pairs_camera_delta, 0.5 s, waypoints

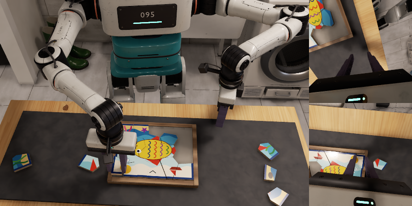R -115 196 952, 0 65 76, -99 -8 7, 33. L 224 45 1062, 0 65 76, 23 -74 63, 55. Base. Camera 916, 0 -65 -76

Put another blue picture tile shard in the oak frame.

R: position x=+1 y=+7 z=+9 rotation rx=+0.0 ry=-0.3 rz=-0.4 grip=-10 | L: position x=+0 y=+0 z=+0 rotation rx=+0.0 ry=+0.1 rz=+0.1 | base forward=+0 left=+0 turn_left=+0.0
